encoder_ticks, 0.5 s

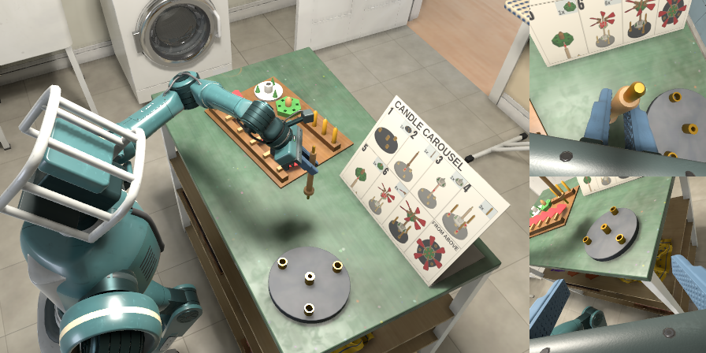R joints -29 53 67 127 -63 84 -11, 318 -363 216, 57 65 -50, 58 -75 -31, 110. L joints 92 38 -71 103 -112 81 45, 559 104 232, 60 -22 -77, -34 -94 0, 15. Torso joints 340. Base. Camera 224 -644 1180, 17 61 -77, 96 -27 0
1718,2649,2806,3488,1328,3002,1918,110,3095,2475,1240,3226,774,2969,2557,15,340,0,0,2048

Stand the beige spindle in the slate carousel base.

1716,2644,2803,3489,1325,3001,1914,110,3070,2291,1209,3224,742,2931,2571,0,343,0,0,2048
